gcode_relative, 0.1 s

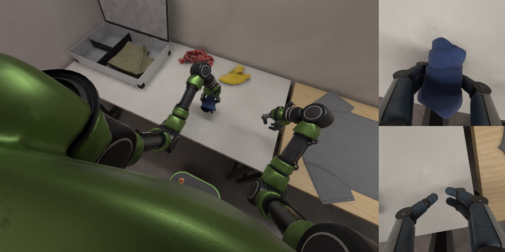R 557 -198 128, 18 0 -98, -17 -98 -3, 14, tips 0 -16 146, 12 15 146, -12 15 146. L 580 135 78, -1 0 -100, 19 -98 0, 19, tips 0 18 144, 12 -18 146, -12 -18 146. Base. Head 26 64. Camera 89 27 782, 39 19 -90, 44 -90 0

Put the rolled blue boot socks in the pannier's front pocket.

T1 G91 G1 X0.0 Y0.0 Z0.0 A0.0 B0.0 C0.0 S14.3
T2 G91 G1 X2.2 Y3.6 Z1.3 A-0.2 B0.2 C-0.7 S18.1
T2 M100 (index) 0.0 -1.5 0.4
T2 M100 (middle) 0.0 -1.4 1.4
